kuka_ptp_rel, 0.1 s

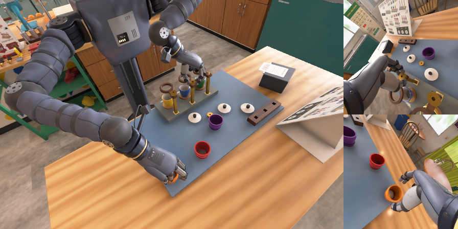R joints 82 41 -87 73 83 -50 3, 685 -209 93, 0 0 -100, 86 50 0, 71, tips 15 4 124, 24 90 126, 6 90 125, -10 41 66, -21 39 60. L joints 115 14 -114 108 85 -96 141, 487 75 166, 0 0 -100, -61 -79 0, 17, tips 16 -32 124, 24 -63 125, 5 -65 125, -9 -40 59, -21 -39 53. Torso joints 701. Base. Camera 860 -269 589, -54 32 -78, 61 78 -10

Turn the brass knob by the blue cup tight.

R: GRIP(70.7)
L: PTP_REL {A1 0.85, A2 3.92, A3 -0.80, A4 3.97, A5 -5.19, A6 6.40, A7 -9.13}
L: GRIP(2.8)
